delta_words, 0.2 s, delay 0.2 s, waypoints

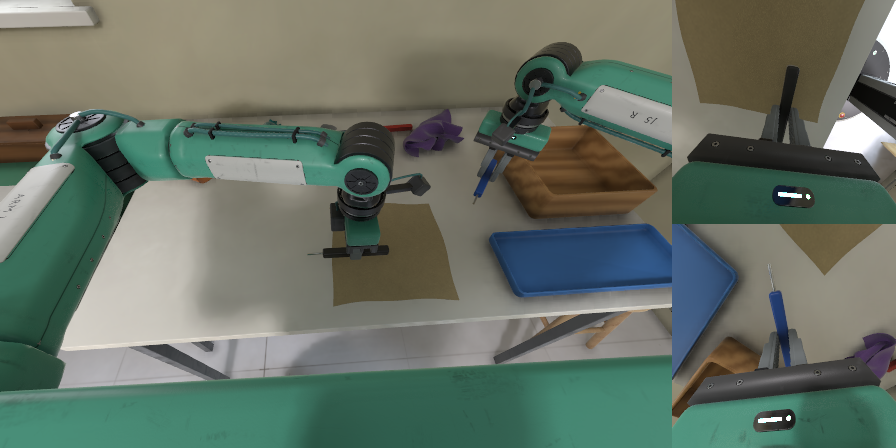R 328 417 450, -1 100 0, -84 -1 54, 15. L 35 441 275, -1 100 0, 6 0 -100, 15. Head -3 53. Camera 510, 0 80 60, 100 0 0

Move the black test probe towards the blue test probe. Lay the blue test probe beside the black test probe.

R left 3 up 9 near 6 cw 15 close 6 L right 69 down 8 away 13 ccw 1 close 6
